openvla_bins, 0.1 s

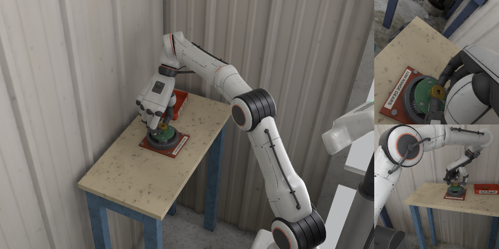R -88 18 1648, -2 76 65, -47 57 -67, 10, tips 24 44 153, 25 89 154, 9 61 99, -14 57 89, -30 57 80. Camera 1880, 2 -76 -65

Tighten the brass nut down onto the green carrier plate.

128 128 128 128 137 135 0 128 128 128 128 128 128 128 128 127 128 128 127 128 129 127
